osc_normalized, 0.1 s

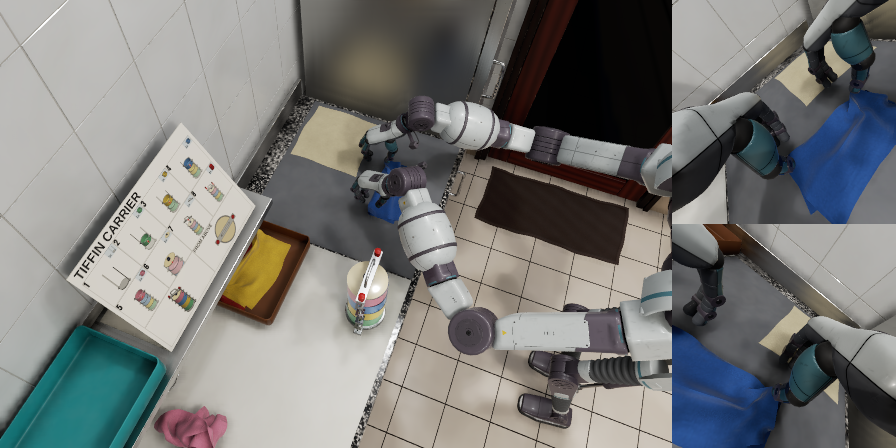R 938 -220 47, -1 1 -100, 99 15 -1, 41, tips 21 27 153, 30 88 155, 6 88 155. L 895 -42 58, 0 -1 -100, -98 20 0, 30, tips 22 -33 154, 29 -83 155, 6 -84 155. Base. Camera 629 892 1519, 20 -47 -86, -92 -39 0

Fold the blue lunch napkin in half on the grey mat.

[-0.038, -0.002, 0.045, -0.001, -0.001, 0.007, 0.31, 0.000, 0.000, 0.000, 0.000, 0.000, 0.000, 0.000, 0.000, 0.000, -0.001, 0.000, 0.012, 0.000, 0.000, -0.007, 0.49, 0.000, 0.000, 0.000, 0.000, 0.000, 0.000, 0.000, 0.000, 0.000, 0.000, 0.000, 0.000]
